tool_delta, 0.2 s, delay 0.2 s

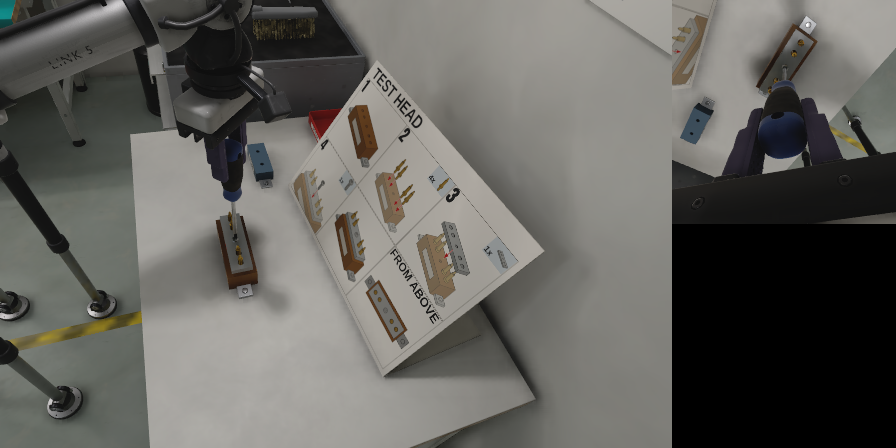R -94 393 415, 1 100 0, -42 0 -91, 31. Camera 617, 10 77 63, 99 -13 0

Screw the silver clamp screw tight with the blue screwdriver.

R500499507500500474491
